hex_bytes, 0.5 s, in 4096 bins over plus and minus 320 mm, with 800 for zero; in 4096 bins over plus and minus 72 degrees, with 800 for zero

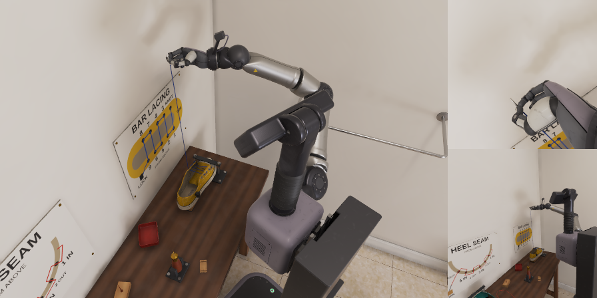R -158 487 797, -80 4 -59, -59 8 80, 0, tips 15 32 91, 16 43 91, 6 38 52, -8 36 47. Base. Camera 1098, 0 73 69, 100 0 0

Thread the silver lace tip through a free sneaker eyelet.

7CF804800800800800FE5800800800800800800800800800800800800800800800
